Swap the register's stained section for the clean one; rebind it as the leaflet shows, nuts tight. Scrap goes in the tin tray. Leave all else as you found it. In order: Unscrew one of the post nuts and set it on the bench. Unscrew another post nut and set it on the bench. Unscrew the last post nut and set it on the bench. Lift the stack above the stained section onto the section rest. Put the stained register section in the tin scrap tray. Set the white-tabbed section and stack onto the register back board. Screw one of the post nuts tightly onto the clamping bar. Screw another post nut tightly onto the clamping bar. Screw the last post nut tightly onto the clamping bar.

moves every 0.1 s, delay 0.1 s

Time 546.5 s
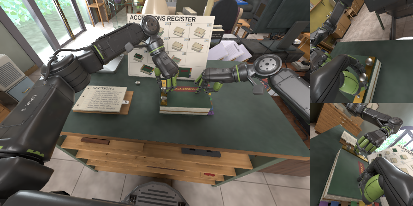C549 R542589346466593512412464531000t521544580i517550625m506544575r490540566l480534561e614570272 L505586348500600500430500571021t515469624i524433625m506433625r490460566l478461559e435549322 E507549

L499499499500480500500t501494498i499506499m500505499r500500499l501500499e477498497
L500499499500463500500t501492497i499508498m500507498r500500497l501500497
L499499498501451500500t501490497
L499499498501449499500t501489497i499507498m500506498r500500497l501500497e458488488
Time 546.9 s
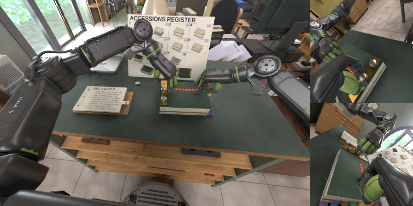C549 R543590346466593512412464531000t521544580i517550625m506544575r490540566l480534561e615570271 L505586348499600500404498529018t515468624i524436625m506435625r490460563l479461557e421549319 E507549

L500499499500452499500t502487496m500507497r500500497l501499498e469476488
L500499499500456499500t502485495i498508498m500508497l501499498
L500499499500458499500r500500497l500500498
L500499499500459499500t502485495l500500498
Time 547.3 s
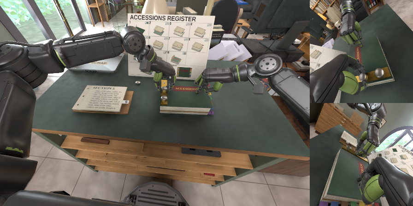C549 R543589346466593512412464531000t521544580i517550625m506544575r490540566l480534561e615569272 L505585348499600500407500463017t515467624i524436625m506435625r490460560l479460554e411538315 E507549

L501499500500460500500r500499497l500500498e506473497
L501500500500460500500
L500500500500458500500
L500500500500453500500r499499498l500499499e531481504
